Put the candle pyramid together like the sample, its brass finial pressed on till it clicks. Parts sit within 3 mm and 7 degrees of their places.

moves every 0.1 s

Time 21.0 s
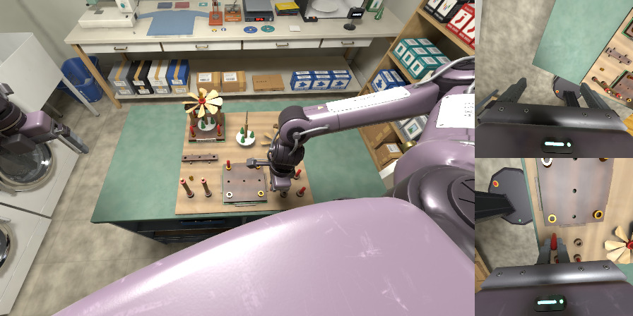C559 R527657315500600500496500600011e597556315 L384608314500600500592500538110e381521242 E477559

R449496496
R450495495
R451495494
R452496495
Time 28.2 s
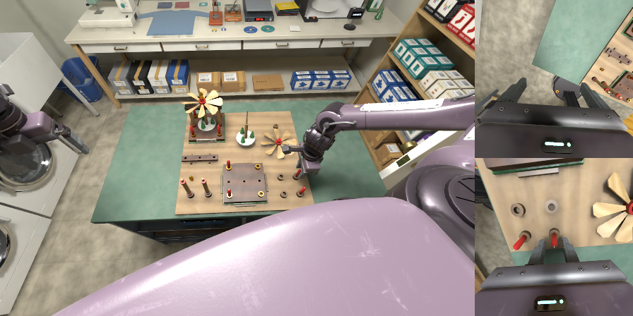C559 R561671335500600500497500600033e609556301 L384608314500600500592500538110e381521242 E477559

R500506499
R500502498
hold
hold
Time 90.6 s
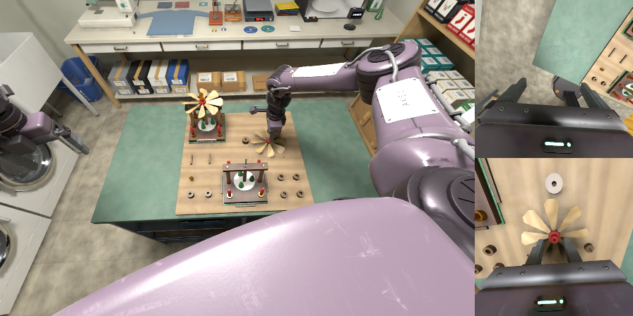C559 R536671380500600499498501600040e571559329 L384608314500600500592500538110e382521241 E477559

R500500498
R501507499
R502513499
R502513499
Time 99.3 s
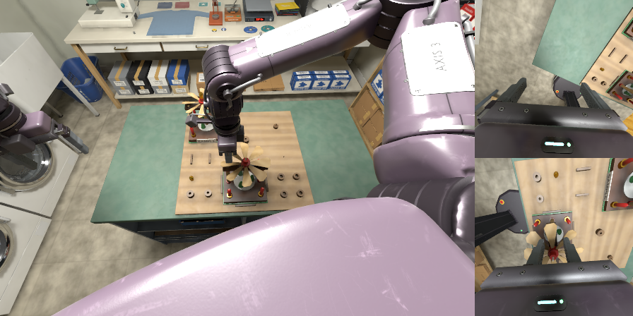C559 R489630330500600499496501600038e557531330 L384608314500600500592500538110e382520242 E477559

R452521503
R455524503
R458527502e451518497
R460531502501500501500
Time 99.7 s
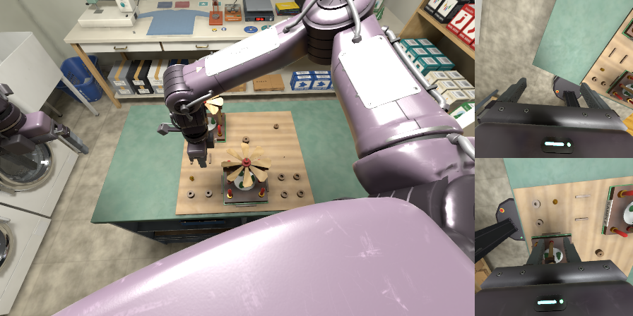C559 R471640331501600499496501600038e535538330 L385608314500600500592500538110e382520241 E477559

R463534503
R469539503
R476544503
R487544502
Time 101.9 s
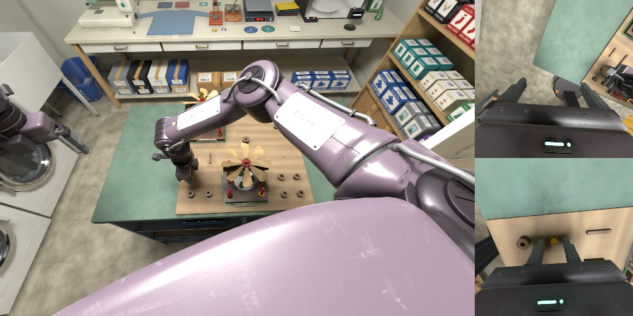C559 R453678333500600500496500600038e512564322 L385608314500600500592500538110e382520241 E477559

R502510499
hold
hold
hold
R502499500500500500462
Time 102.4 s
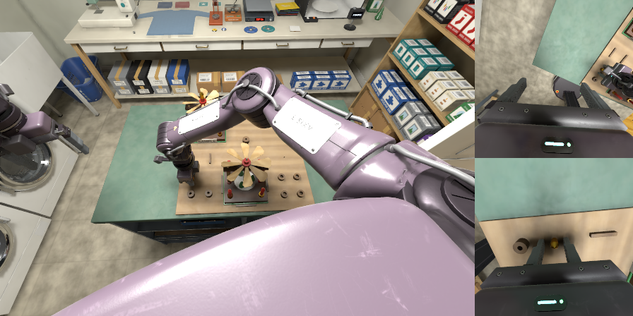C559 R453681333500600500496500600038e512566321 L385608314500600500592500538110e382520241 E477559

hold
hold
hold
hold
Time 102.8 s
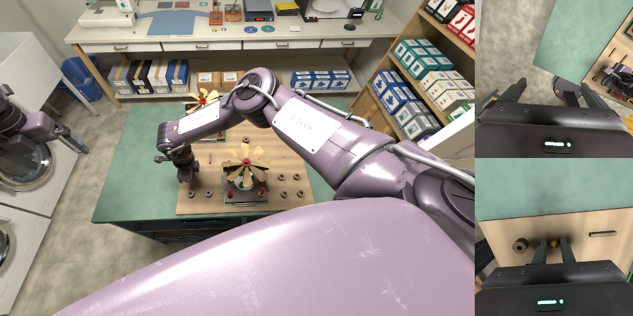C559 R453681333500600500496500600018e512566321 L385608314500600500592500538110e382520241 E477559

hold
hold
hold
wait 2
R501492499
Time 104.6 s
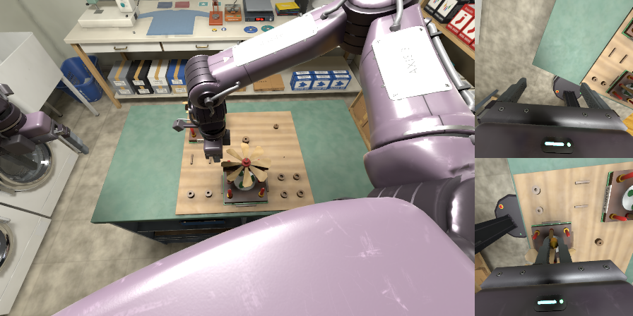C559 R485633330500600500496500600016e550533331 L385608314500600500592500538110e382520241 E477559

R548475495
R546479496e544489489
R540484496e538491488
R529496497
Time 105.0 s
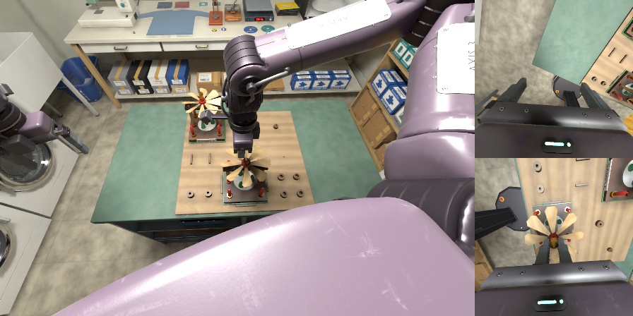C559 R502625328500600500496500600016e571528326 L384608314500600500592500538110e382520241 E477559

R517506498
R508508499
R502506499
hold
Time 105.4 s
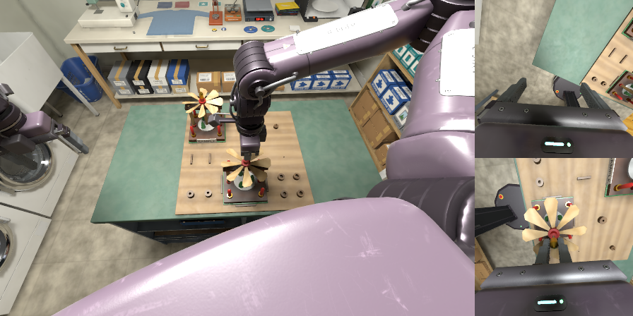C559 R506627328500600500496500600016e575530325 L384608314500600500592500538110e382520241 E477559

hold
hold
hold
hold
hold
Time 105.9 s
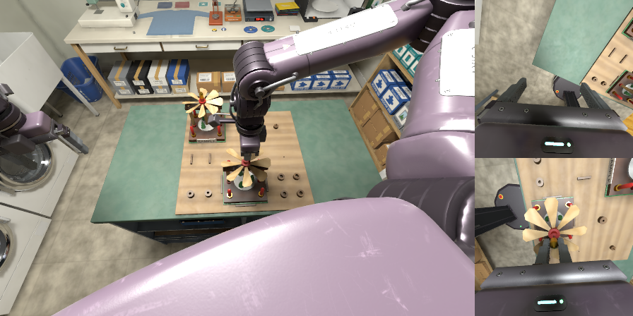C559 R506628328500600500496500600016e575530325 L384608314500600500592500538110e382520241 E477559

hold
hold
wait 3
R500500498
hold
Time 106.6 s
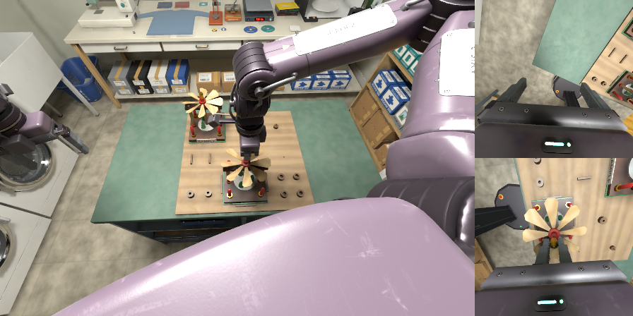C559 R506628328500600500496500600016e574530325 L384608314500600500592500538110e382520241 E477559

hold
hold
R501502499
R502505499
R502506499
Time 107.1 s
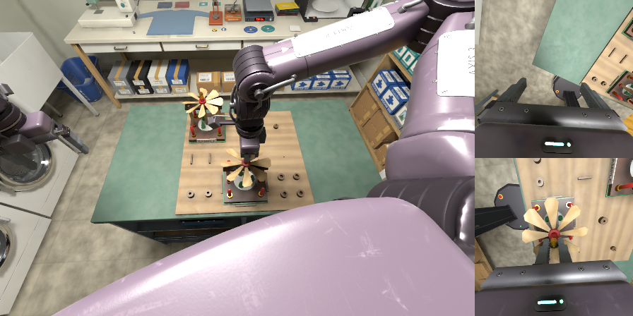C559 R506629328500600500496500600016e574531325 L384608314500600500592500538110e382520241 E477559

R501506499
R500506499
R500506499
R501503499
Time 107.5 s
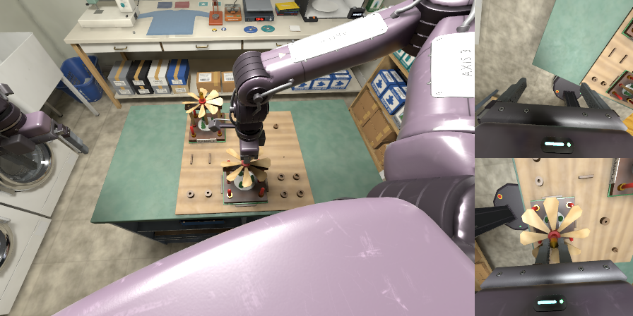C559 R506632328500600500496500600016e574532326 L384608314500600500592500538110e382520241 E477559

hold
hold
hold
R500500499500500500510
hold
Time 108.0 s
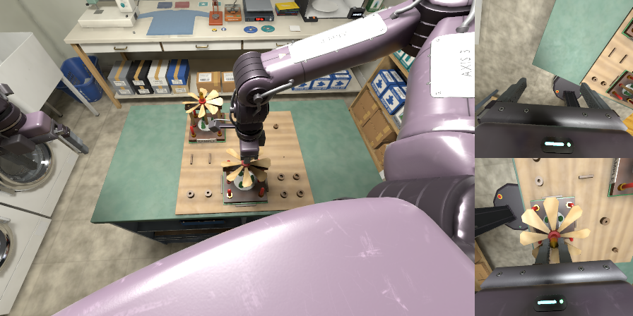C559 R506632328500600500496500600016e574532326 L384608314500600500592500538110e382520241 E477559

R501499499
hold
hold
hold
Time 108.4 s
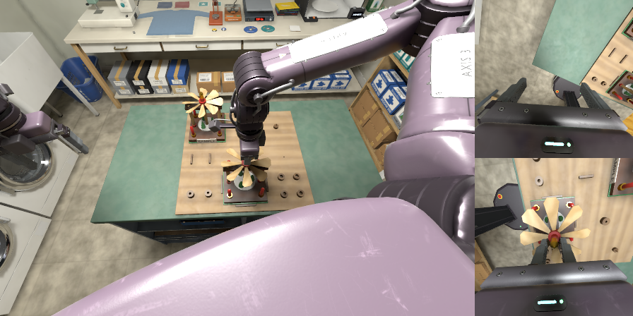C559 R506632328500600500496500600026e574532326 L384608314500600500592500538110e382520241 E477559

hold
hold
hold
R500491499
R500482498
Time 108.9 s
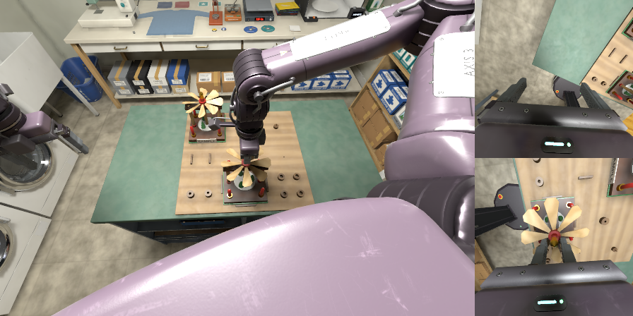C559 R506629328500600500496500600026e574532326 L384608314500600500592500538110e382520241 E477559

R501480496
R501485493
R501491491
R501498489
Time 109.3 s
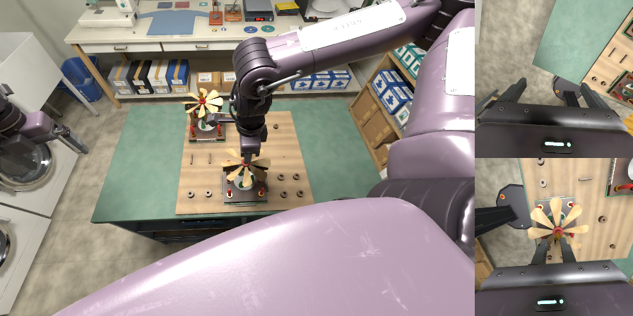C559 R506624325500600500496500600026e575529324 L384608314500600500592500538110e382520241 E477559

R501503492
R501506495e497501502
R501506497e497501502
R502505499e498500501
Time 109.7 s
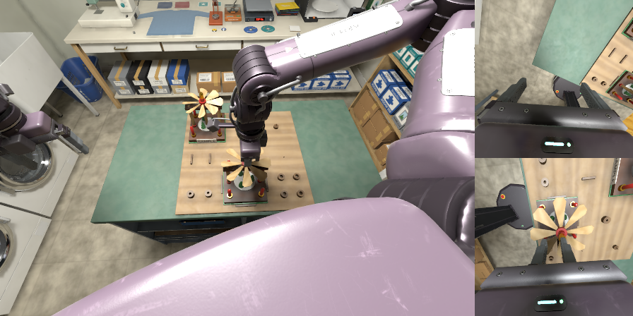C559 R506627323500600500496500600026e575530325 L384608314500600500592500538110e382520241 E477559

R502503499
hold
hold
hold
R502505499
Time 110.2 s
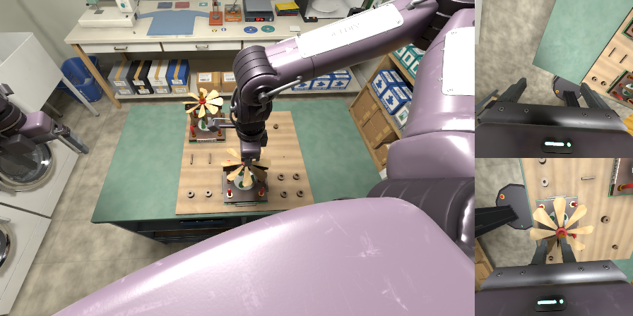C559 R506627324500600500496500600026e575529325 L384608314500600500592500538110e382520242 E477559

R502507499
R503509498
R504511498
R504513499
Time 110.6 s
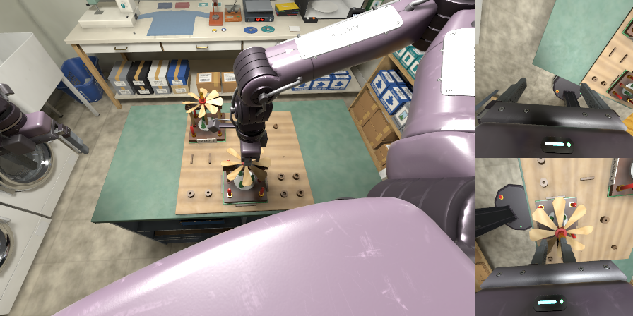C559 R506627324500600502496498600026e575530326 L384608315500600500592500538110e382521242 E477559

R505514498
hold
R505514498
hold
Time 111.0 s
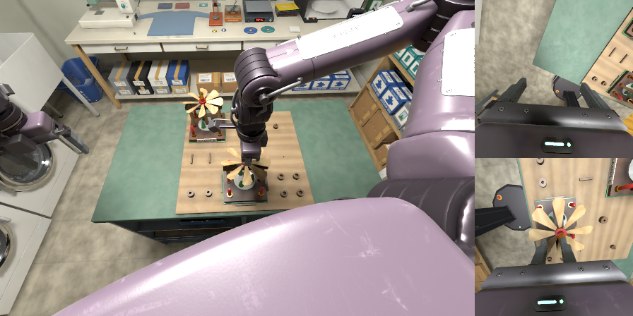C559 R506627325499600503496497600026e575530326 L384608315500600500592500538110e382521243 E477559

R505514497
hold
R505513496
R503508496
R501501497
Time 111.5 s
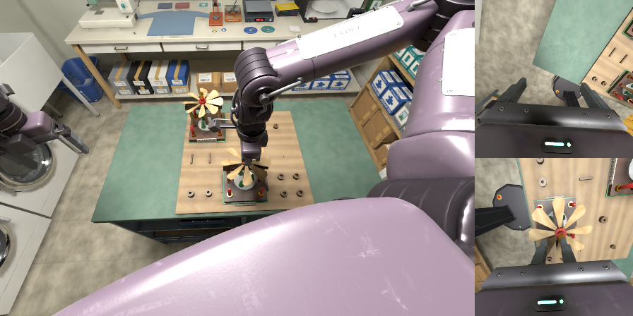C559 R507627325500600503496497600026e575530326 L384608315500600500592500538110e382521243 E477559

R500496499
R500491502
R500491505
R501497508
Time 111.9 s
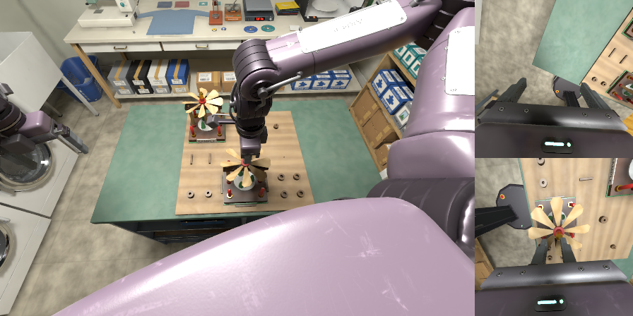C559 R506624325500600500496500600026e575529324 L384608314500600500592500538110e382520241 E477559

R501508507
R500517504
R500519502
R500515500
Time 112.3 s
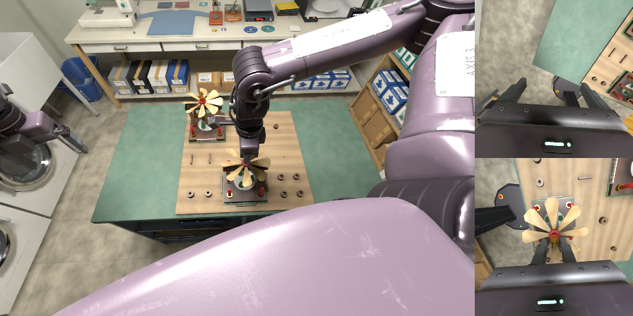C559 R506630328500600500496500600026e574532326 L384608314500600500592500538110e382520241 E477559

R501508498
R502502498
hold
hold
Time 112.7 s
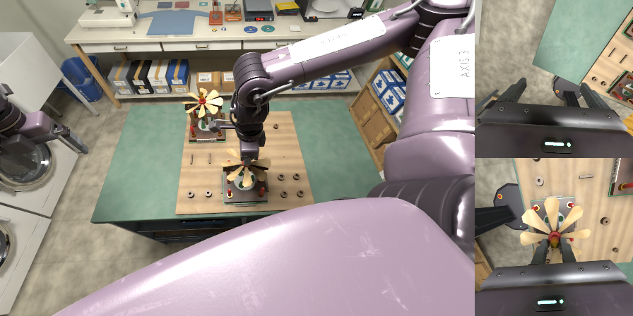C559 R506632328500600500496500600026e574533326 L384608314500600500592500538110e382520241 E477559

R500500499500500500474
hold
hold
hold
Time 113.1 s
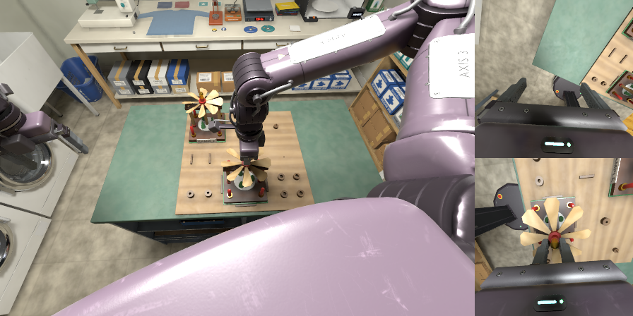C559 R506633328500600500496500600017e574533326 L384608314500600500592500538110e382520241 E477559

hold
hold
hold
hold
R501497499
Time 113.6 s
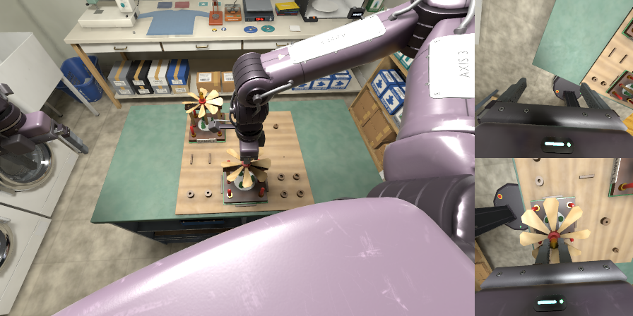C559 R506633328500600500496500600016e574533326 L384608314500600500592500538110e382520241 E477559

R501495499e499494499
Re499496500
R500498499
hold
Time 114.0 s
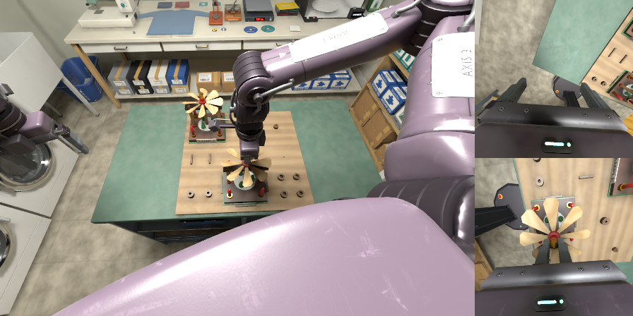C559 R506632328500600500496500600016e574532326 L384608314500600500592500538110e382520241 E477559

hold
R501501499
R501504499
hold
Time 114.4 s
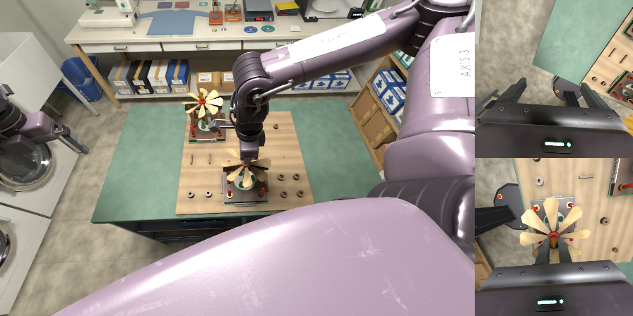C559 R506633328500600500496500600016e573533326 L384608314500600500592500538110e382520241 E477559

hold
hold
R501500499500500501510
hold
hold
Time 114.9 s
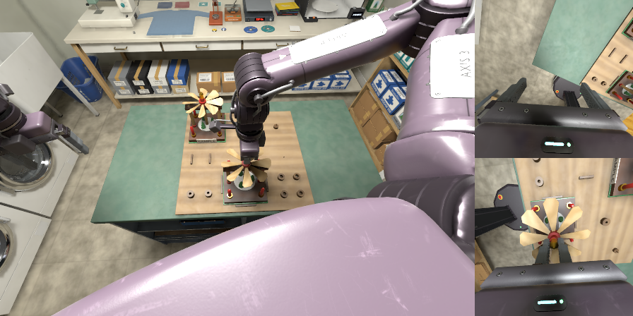C559 R506633328500600500496500600016e574533326 L384608314500600500592500538110e382520241 E477559

hold
hold
hold
hold
hold
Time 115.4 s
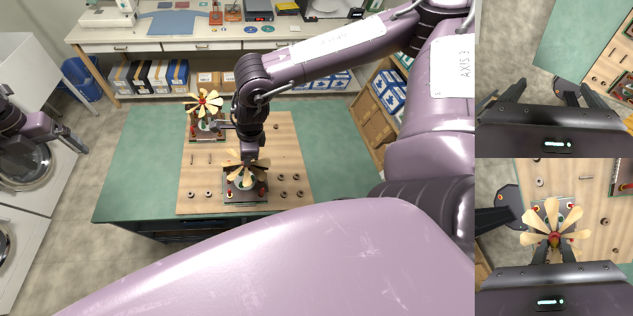C559 R506633328500600500496500600026e574533326 L384608314500600500592500538110e382521241 E477559

hold
R501488499
R502476499
R506472501
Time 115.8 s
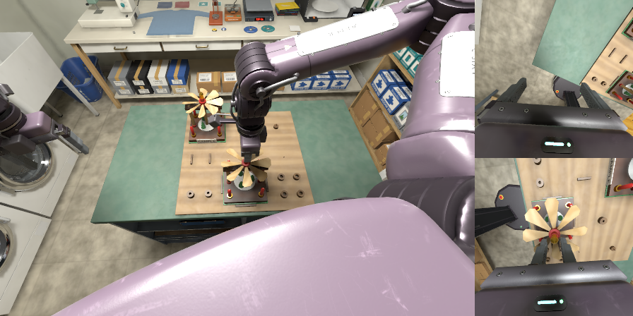C559 R507626328499600500496500600026e576531325 L384608314500600500592500538110e382520241 E477559

R513475505
R524483510e520494488
R533492515
R536495517
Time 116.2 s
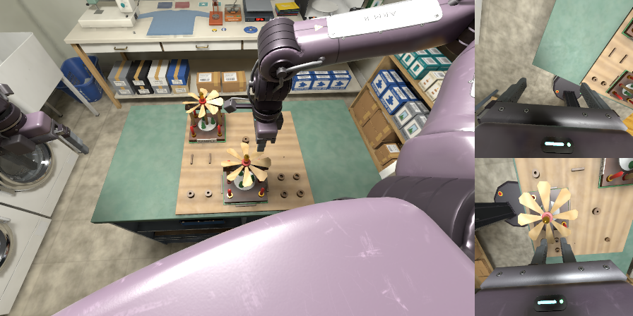C559 R518620334499600500496500600026e586529319 L384608314500600500592500538110e382521241 E477559

R535496516
R527496512
R518497508
R508498503
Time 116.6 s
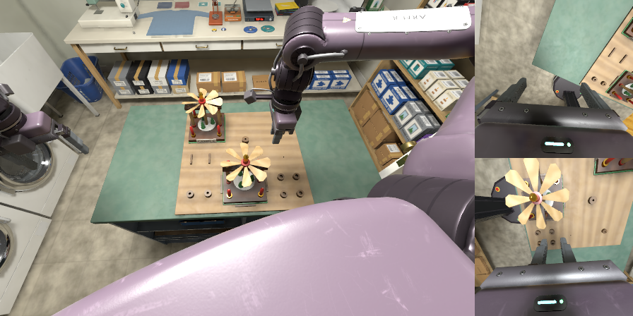C559 R528619339499600500496500600026e595532313 L384608314500600500592500538110e381521241 E477559

R502499500
hold
hold
hold
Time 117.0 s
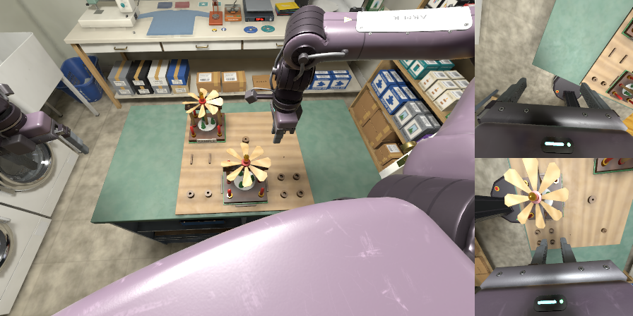C559 R528619339500600500496500600026e596533313 L384608314500600500592500538110e382520241 E477559

hold
hold
hold
hold
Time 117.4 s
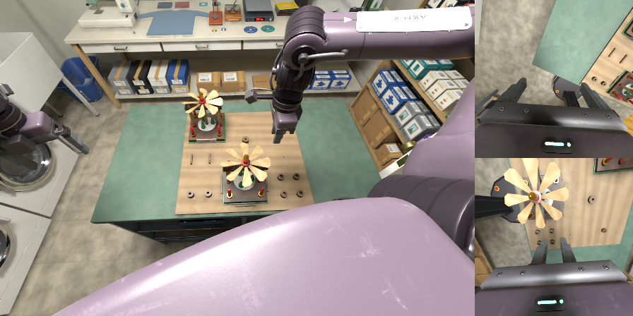C559 R528619339500600500496500600026e596533313 L384608314500600500592500538110e382521241 E477559

hold
hold
hold
hold
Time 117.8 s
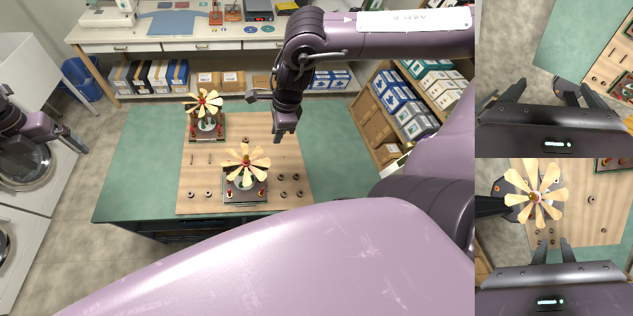C559 R528619339500600500496500600026e596533313 L384608314500600500592500538110e382521241 E477559

done
